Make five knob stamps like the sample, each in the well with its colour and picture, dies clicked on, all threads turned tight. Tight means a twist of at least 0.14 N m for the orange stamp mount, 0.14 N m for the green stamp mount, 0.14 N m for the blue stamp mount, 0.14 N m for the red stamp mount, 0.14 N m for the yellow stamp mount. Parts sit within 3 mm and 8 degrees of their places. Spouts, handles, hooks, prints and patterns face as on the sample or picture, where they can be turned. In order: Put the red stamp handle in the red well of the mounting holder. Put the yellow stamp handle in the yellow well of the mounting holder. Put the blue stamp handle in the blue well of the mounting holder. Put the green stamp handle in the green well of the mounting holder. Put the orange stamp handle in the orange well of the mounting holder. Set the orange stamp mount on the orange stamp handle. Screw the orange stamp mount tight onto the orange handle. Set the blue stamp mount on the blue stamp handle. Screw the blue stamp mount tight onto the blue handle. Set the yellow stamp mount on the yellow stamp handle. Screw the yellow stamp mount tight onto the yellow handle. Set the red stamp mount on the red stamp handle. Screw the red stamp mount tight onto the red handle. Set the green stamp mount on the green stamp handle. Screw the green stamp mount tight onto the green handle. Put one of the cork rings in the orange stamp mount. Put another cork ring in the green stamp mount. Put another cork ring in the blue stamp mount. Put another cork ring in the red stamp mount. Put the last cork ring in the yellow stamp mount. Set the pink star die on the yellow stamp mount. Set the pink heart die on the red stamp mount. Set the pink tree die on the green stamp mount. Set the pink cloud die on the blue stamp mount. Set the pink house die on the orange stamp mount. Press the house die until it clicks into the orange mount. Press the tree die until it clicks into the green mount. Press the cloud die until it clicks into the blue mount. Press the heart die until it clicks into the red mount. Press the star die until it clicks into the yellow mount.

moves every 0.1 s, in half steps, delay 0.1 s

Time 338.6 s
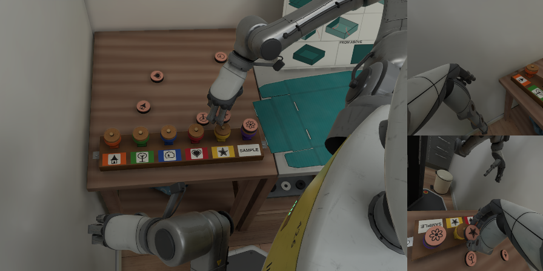C559 R530707386499600502454501411036t514523634i526575635m506575635r489547560e616616420 L475700307497594535600502504104t509510633i525388635m506387635r489387631e518707223

R506500469499474498500t499513498
Rt499512498
Rt499512497m500494498
Rt499512497
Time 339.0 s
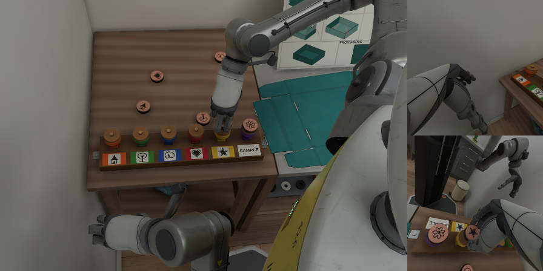C559 R531707381499600501469500405036t514523634i526575635m507576635r489547560e614619421 L475700307497594535600502504104t509510633i525388635m506387635r489387631e518707223

Rt499512497
Rt499512497
Rt499512498
R502500496t499512498
Rt499512498
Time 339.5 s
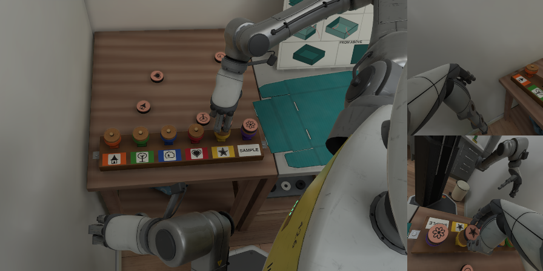C559 R531707382499600501469500405036t514523634i526575635m507576635r489547560e613619421 L475700307497594535600502504104t509510633i525388635m506387635r489387631e518707223

Rt499512498
Rt499512498
Rt499512497
R500502497t499512497
R500512497499500498500t499512497
R500518497499502498500t498512498
